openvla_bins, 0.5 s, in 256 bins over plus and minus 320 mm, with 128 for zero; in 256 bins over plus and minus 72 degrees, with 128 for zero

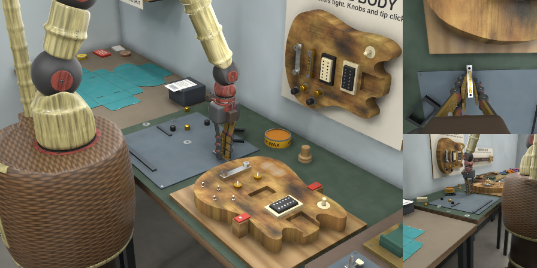R 69 60 1669, -2 89 45, -80 26 -55, 13. Base. Camera 1695, -2 -88 -47

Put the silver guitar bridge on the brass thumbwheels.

128 125 126 128 128 128 1 128 128 128
